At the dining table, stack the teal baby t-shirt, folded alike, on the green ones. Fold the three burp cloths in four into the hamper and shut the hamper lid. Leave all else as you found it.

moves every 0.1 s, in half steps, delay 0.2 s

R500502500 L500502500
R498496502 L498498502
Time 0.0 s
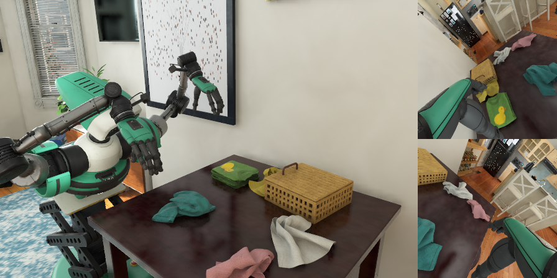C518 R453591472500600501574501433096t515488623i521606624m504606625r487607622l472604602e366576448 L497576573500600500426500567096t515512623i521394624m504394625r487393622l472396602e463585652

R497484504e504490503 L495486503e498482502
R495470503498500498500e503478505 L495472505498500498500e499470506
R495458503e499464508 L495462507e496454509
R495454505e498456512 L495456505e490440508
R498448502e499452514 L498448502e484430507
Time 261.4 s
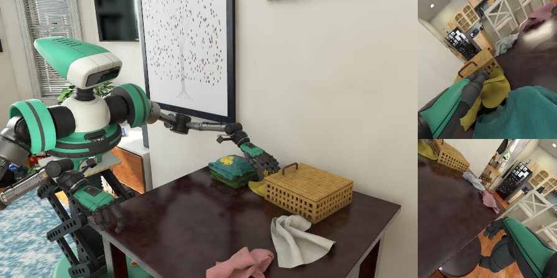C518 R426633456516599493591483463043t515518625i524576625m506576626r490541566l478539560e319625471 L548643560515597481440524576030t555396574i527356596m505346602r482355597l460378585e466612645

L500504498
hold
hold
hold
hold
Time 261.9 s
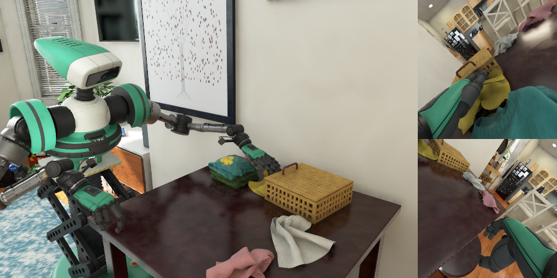C518 R426633456516599493591483463043t515518625i524576625m506576626r490541566l478539560e319625471 L549644559515597481441524577030t555396574i527356596m505346602r482355597l460378585e467612644

L502502498
L503502496
L503502494
L503502496
L503502496
L503502496
L503502496
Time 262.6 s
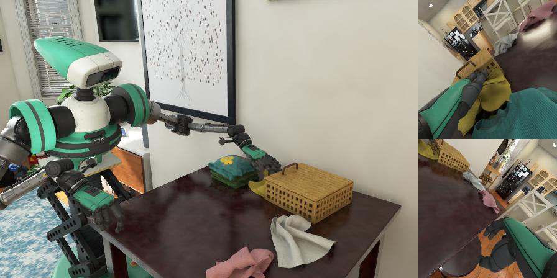C518 R426633456516599493591483463043t515518625i524576625m506576626r490541566l478539560e319625471 L550644558515597481441524577030t555396574i527356596m505346602r482355597l460378585e467612643

L503504496
hold
L500502500m499500500
hold
hold
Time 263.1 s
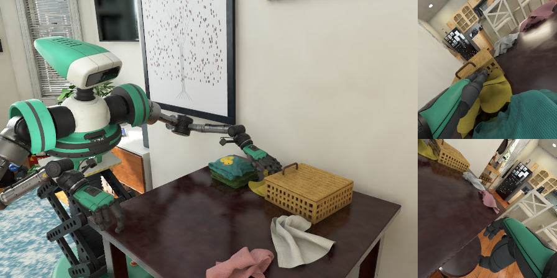C518 R426633456516599493591483463043t515518625i524576625m506576626r490541566l478539560e319625471 L550645557515597481441524577030t555396574i527356596m505346602r482355597l460378585e468613642

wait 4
L500498500
L500494500500500502500
L500492498
L502492498498500500500
L503490496498500500500
L503490496m500499498
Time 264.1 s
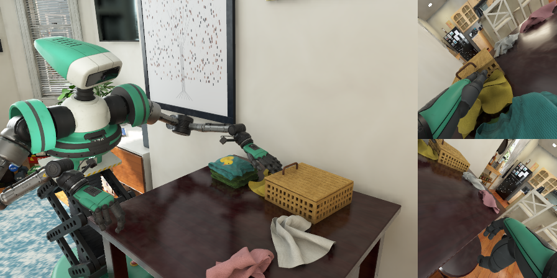C518 R426633456516599493591483463043t515518625i524576625m506576626r490541566l478539560e319625471 L550643557514597481440523577029t555396574i527356596m504348603r482355597l460378585e468612642

L503490496m501498497
L503492496
L503494494m501499499
L503494494
L503494494
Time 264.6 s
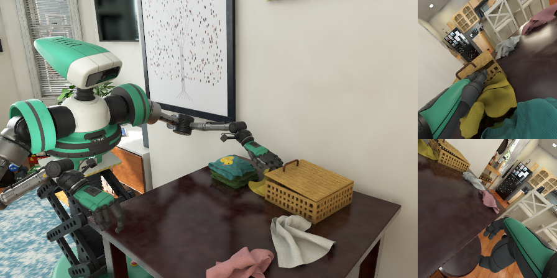C518 R426633456516599493591483463043t515518625i524576625m506576626r490541566l478539560e319625471 L551640556514597481440524577030t555396574i527356596m505347602r482355597l460378585e469612641

L505494495m500499499
L505496493
L505496493m499499499
L503498494m499499499
Lm499499499
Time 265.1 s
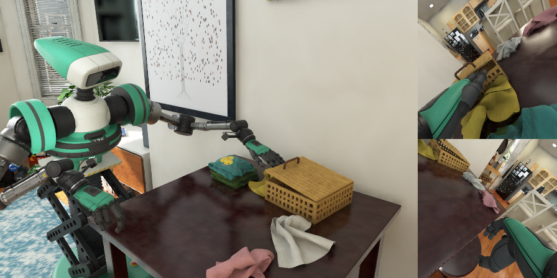C518 R426633456516599493591483463043t515518625i524576625m506576626r490541566l478539560e319625471 L552638554514597481440524577030t555396574i527356596m505347602r482355597l460378585e471611639

hold
hold
L503492494498500498500
L506482489495498495500
L509472483491498492500
L512468478491496492500
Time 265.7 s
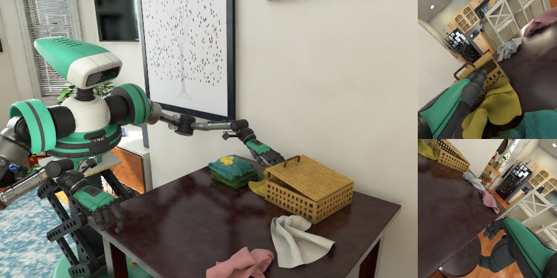C518 R426633456516599493591483463043t515518625i524576625m506576626r490541566l478539560e319625471 L553637553515597480440525576030t555396574i527356596m504346601r482355597l460378585e471611638

L515464472491494492500m501500500
L516460466490494490500
L515460462490494490500
L515462460491494492500
L518464458493494493500
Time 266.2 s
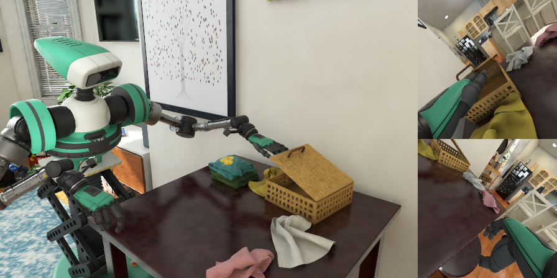C518 R426633456516599493591483463043t515518625i524576625m506576626r490541566l478539560e319625471 L557627545524593472440537571030t555396574i527356596m504346602r482355597l460378585e473612634

L518470458493494493500
L518476455491494492500
L521480453491492492500
L523484451491492492500
L525488452493494493500
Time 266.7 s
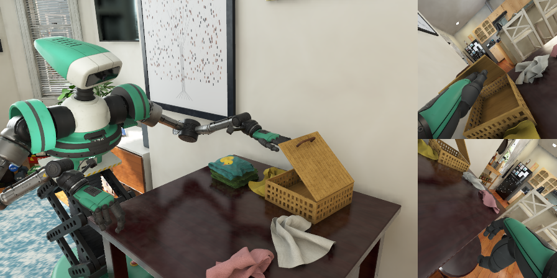C518 R426633456516599493591483463043t515518625i524576625m506576626r490541566l478539560e319625471 L563618533532589467438545564030t555396574i527356596m505347602r482355597l460378585e477614624

L525492450494494491500
L525496450494492491500
L525500450493492493500
L525502450495492493500
L525504454495494495500
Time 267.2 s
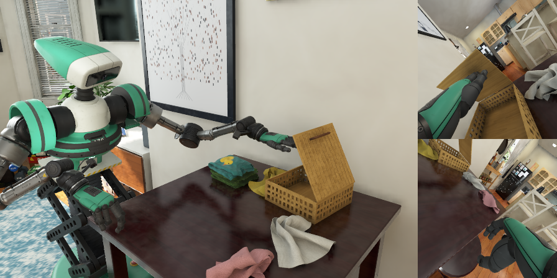C518 R426633456516599493591483463043t515518625i524576625m506576626r490541566l478539560e319625471 L570614520540584464437554557030t555396574i527356596m505347602r482355597l460378585e480616610

L522506459495494495500
L516506466497494495500
L510506475499496496500
L506502487
hold
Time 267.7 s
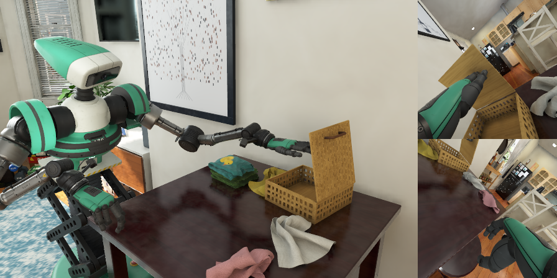C518 R426633456516599493591483463043t515518625i524576625m506576626r490541566l478539560e319625471 L576615508545581463437558551030t555396574i527356596m505346602r482355597l460378585e481615596

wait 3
L500502500
L503504496
L503504492
L503504492500498500500
L503504492
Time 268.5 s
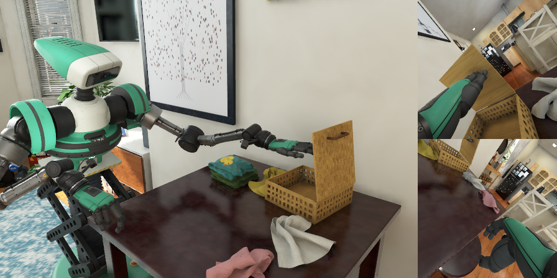C518 R426633456516599493591483463043t515518625i524576625m506576626r490541566l478539560e319625471 L577615507546581464437559551030t555396574i527356596m505346602r482355597l460378585e481614593

L504504491
L504504491
L503504492
L503504492500498500500
L504506491
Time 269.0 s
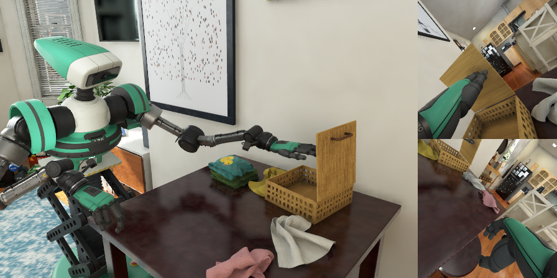C518 R426633456516599493591483463043t515518625i524576625m506576626r490541566l478539560e319625471 L578616505546581464436559550030t555396574i527356596m505346602r482355597l460378585e481613591

L504506491
L503506492
L503504492498498500500
L504502491
L504504491
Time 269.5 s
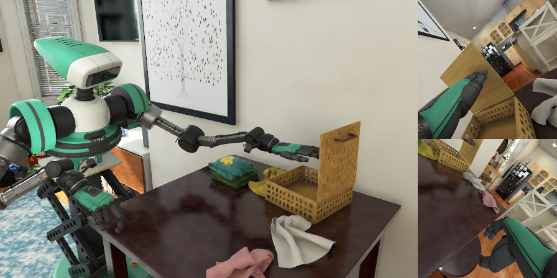C518 R426633456516599493591483463043t515518625i524576625m506576626r490541566l478539560e319625471 L579617502547581464436559549030t555396574i527356596m505346602r482355597l460378585e481612588

L504504491
L505506493
L505504493500498500500
L503504492
L504504491
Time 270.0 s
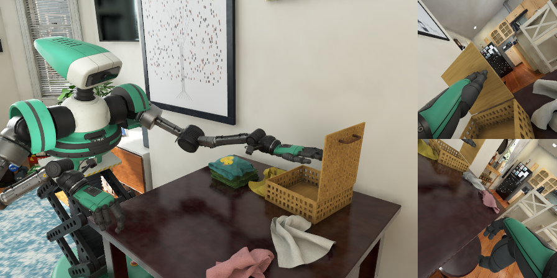C518 R426633456516599493591483463043t515518625i524576625m506576626r490541566l478539560e319625471 L580618500547581464435559548030t555396574i527356596m505346602r482355597l460378585e481611585

L503504492
L503502496
hold
hold
hold
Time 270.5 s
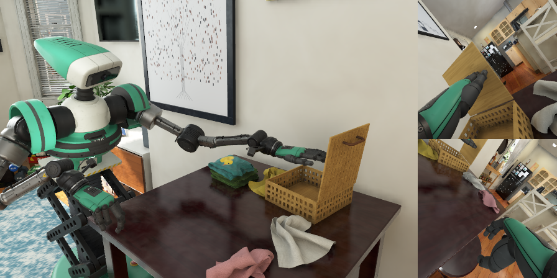C518 R426633456516599493591483463043t515518625i524576625m506576626r490541566l478539560e319625471 L581618498547581465435559548030t555396574i527356596m505346602r482355597l460378585e481610582

hold
L490498512502500502500
L479494527503502505500
L473488540505506507500
L465488549507508507500
L458488555508508510500
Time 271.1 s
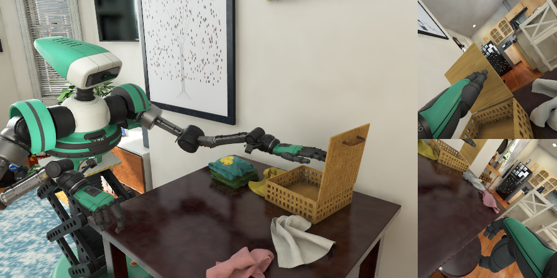C518 R426633456516599493591483463043t515518625i524576625m506576626r490541566l478539560e319625471 L579617501546582465434557549030t555396574i527356596m505346602r482355597l460378585e481612586

L453490561508510510500
L452494563510512512500
L450498562512512514500
L453500561516512515500
L453502561518512515500
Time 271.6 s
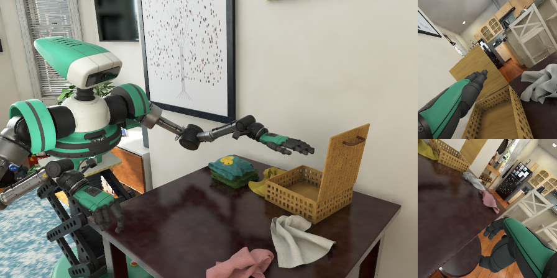C518 R426633456516599493591483463043t515518625i524576625m506576626r490541566l478539560e319625471 L566614517535588469434547559030t555396574i527356596m505346602r482355597l460378585e480616603

L453504561517512517500
L455506561517512517500
L458506555516512515500
L463508548514512515500e498478542
L469510539510510512500
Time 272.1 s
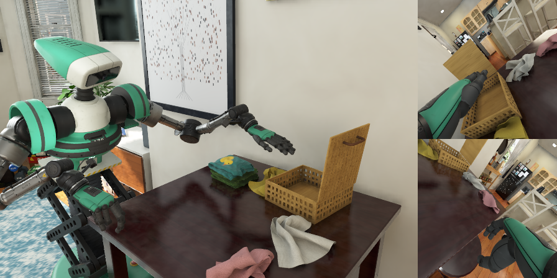C518 R426633456516599493591483463043t515518625i524576625m506576626r490541566l478539560e319625471 L554615532521596479436530571030t555396574i527356596m505346602r482355597l460378585e480613619

L478508531508506510500
L489506516
hold
hold
hold
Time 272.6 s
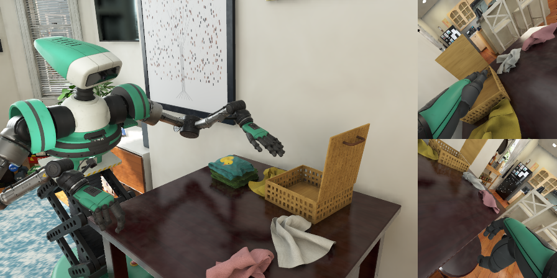C518 R426633456516599493591483463043t515518625i524576625m506576626r490541566l478539560e319625471 L546617542511598486439518577030t555396574i527356596m505346602r482355597l460378585e479610627

Lt503502501i500502502m500501501
Lt518518511i499508509m500507507r500509508l500501502
Lt521546530i498522520m501519516r502546523l501516513
Lt500574543i498532523m501533519r506589505l510559516
Lt457589540i499524516m501533515r507588465l518579485
Lt444571521m501523508r505553450l514559462
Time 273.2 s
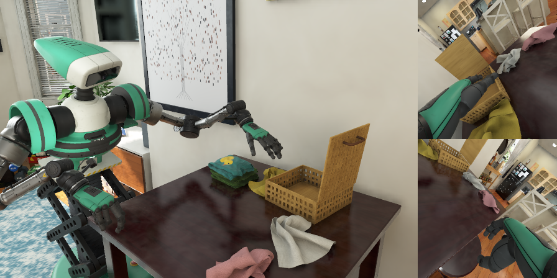C518 R426633456516599493591483463043t515518625i524576625m506576626r490541566l478539560e319625471 L546617542511598486439517577045t576425594i525371611m505360614r484387617l461389595e479610627

Lt458537505i499507503m501514503r502515467l512522464
Lt483519497l504501484
Lt490508498m500504500r500500494l502500494
L498502500502504500500t494496500i500510502m500507500l501500496
L496504499502510500500t496488501i500515502m500512500
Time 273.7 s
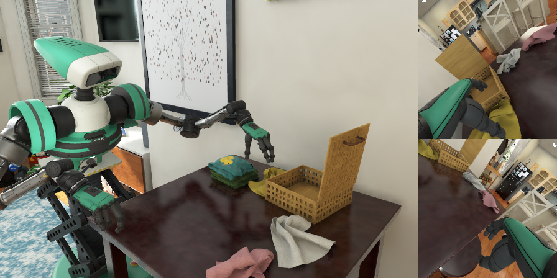C518 R426633456516599493591483463043t515518625i524576625m506576626r490541566l478539560e319625471 L546617542511598486439517577096t521510624i524393624m507393625r490460570l478461562e479610627

L494508499502516500500i500514501m500512500
L492512499504520501500t499489500i500511500m500512500
L492514499504526501500t499490500i500510500m500512500
L492516499504530501500t500490500i500510500m500512500
L492518499506532503500t500499500i500499500m500503500
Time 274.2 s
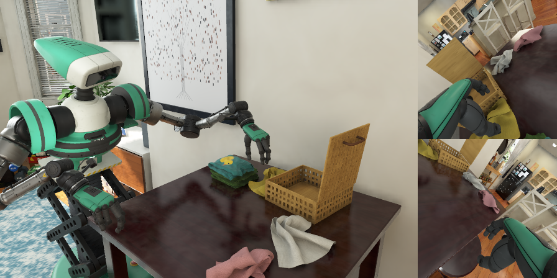C518 R426633456516599493591483463043t515518625i524576625m506576626r490541566l478539560e319625471 L545618542508599488450515585070t515496625i524412626m506409625r490460566l479461559e479610626

L492520499506532503500t500495500i500501500m500502500r500500499
L492520499506530501500t500501500i500503500m500503500r500500499
L492524499506530501500t500498500i500504500m500505500r499500500
L494526499506532501500t500497500i500504500r500500501
L494526499506532501500
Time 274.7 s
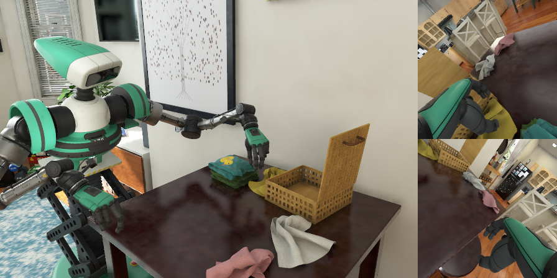C518 R426633456516599493591483463043t515518625i524576625m506576626r490541566l478539560e319625471 L543623541504599491474510596056t515489625i524418626m506418626r490460566l479461559e481609622

L496526499504530501500t500496500
L496528499504530503500t500494499i500504499m500504499r500500499
L496530499506532501500t500499500i500500499m500501500
L496530499506532499500i500499500
L496532499506530501500
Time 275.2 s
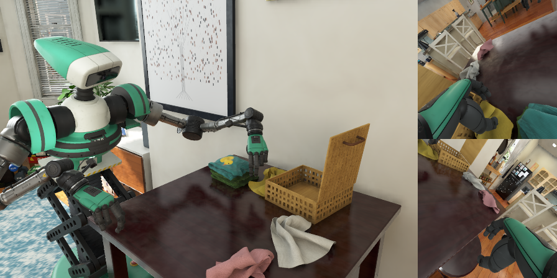C518 R426633456516599493591483463043t515518625i524576625m506576626r490541566l478539560e319625471 L541630541500600495507505600045t515483624i523424625m506423625r490460566l479461559e483609616

L496532499504526501500m500499500
L498528500504522499500
L498524502502518498500
L498516502502512498500
L500508500
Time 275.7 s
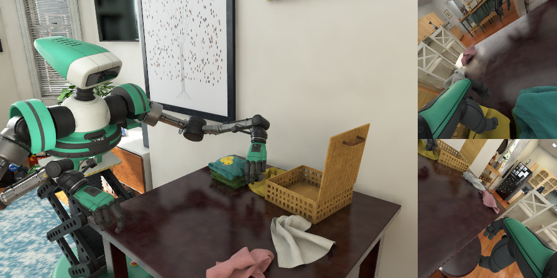C518 R426633456516599493591483463043t515518625i524576625m506576626r490541566l478539560e319625471 L541638541500600500532500595048t515485625i524421626m507422625r490460566l479461559e484608609

hold
hold
L500508502
L502514502
L503520505502498500500
L503524505502496500500
